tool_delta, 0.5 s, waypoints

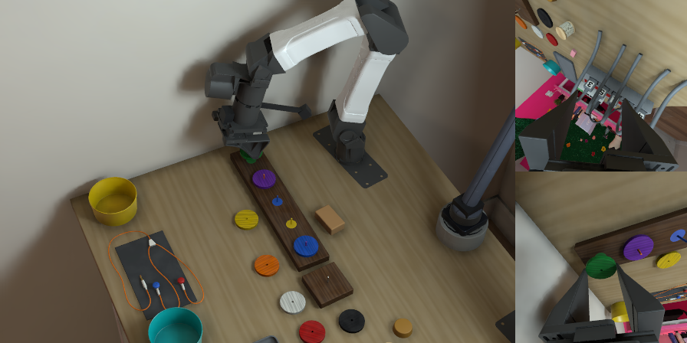R -15 1376 1268, -24 97 -9, 32 -1 -95, 49. L 348 1290 632, -71 71 3, 38 41 -83, 75. Camera 1433, 0 75 66, 100 0 0

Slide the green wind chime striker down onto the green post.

R500501505500500500490
